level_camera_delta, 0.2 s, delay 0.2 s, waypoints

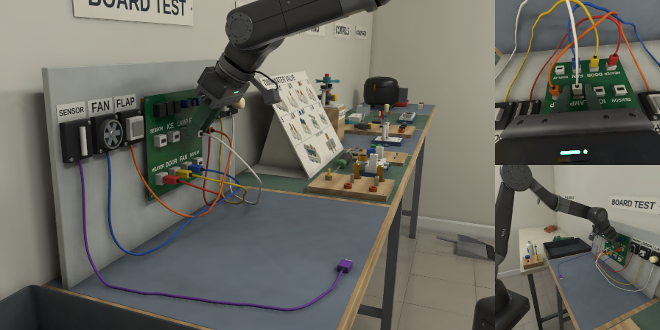R -94 155 898, -53 82 23, -40 0 -92, 29. Camera 1230, 0 24 97, 100 -1 0

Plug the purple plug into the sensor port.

R506494497499500500499
